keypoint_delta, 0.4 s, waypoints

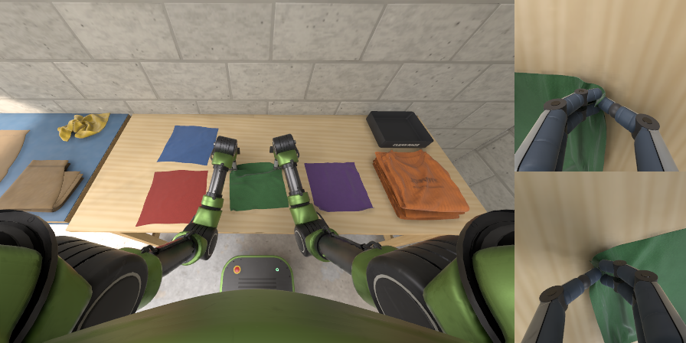R 103 734 495, 0 100 -5, -4 -5 -100, 0, tips 0 -7 142, 12 7 144, -12 6 144. L -121 735 488, 0 100 -5, -5 5 100, 0, tips 0 5 141, 12 -6 144, -12 -7 144. Base. Head 0 58. Camera 771, 0 85 53, 100 0 0

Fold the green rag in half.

R505464446498496539499503539t500517491i500488494m500487494 L506465442495495539496501539t500486492i500512495m500513494 B500500500
